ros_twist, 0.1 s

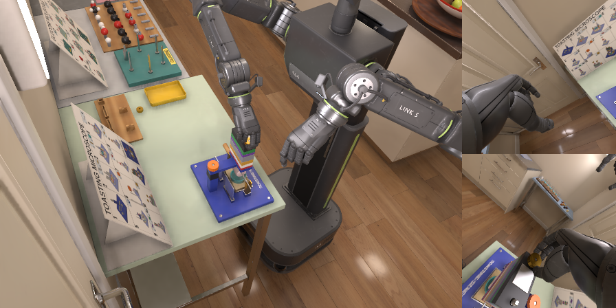R 421 71 244, 0 0 -100, 17 99 0, 16, tips 5 26 102, 19 57 106, 3 52 104, -8 35 47, -18 35 42. L 472 281 419, 0 0 -100, -100 4 0, 33, tips 13 -8 105, 12 -70 105, 5 -37 62, -9 -34 56, -18 -33 50. Base. Camera 926 606 1046, -41 -50 -76, -81 58 6

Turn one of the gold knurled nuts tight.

right_twist: {linear: {x: 0.000, y: 0.000, z: 0.000}, angular: {x: 0.00, y: 0.00, z: 0.00}}
right_gripper: {position: 0.029}
right_thumb: {thumb_x: 0.022, thumb_y: -0.041, thumb_z: 0.003}
right_index: {index_x: -0.001, index_y: 0.018, index_z: 0.000}
right_middle: {middle_x: 0.005, middle_y: 0.044, middle_z: 0.005}
right_ring: {ring_x: 0.001, ring_y: 0.000, ring_z: 0.018}
right_little: {little_x: -0.003, little_y: -0.005, little_z: 0.021}
left_twist: {linear: {x: 0.000, y: 0.000, z: 0.000}, angular: {x: 0.00, y: 0.00, z: 0.00}}
left_gripper: {position: 0.033}
left_thumb: {thumb_x: 0.000, thumb_y: 0.000, thumb_z: 0.000}
left_index: {index_x: 0.000, index_y: 0.000, index_z: 0.000}
left_middle: {middle_x: 0.000, middle_y: 0.000, middle_z: 0.000}
left_ring: {ring_x: 0.000, ring_y: 0.000, ring_z: 0.000}
left_little: {little_x: 0.000, little_y: 0.000, little_z: 0.000}
cmd_vel: {linear: {x: 0.000, y: 0.000}, angular: {z: 0.00}}
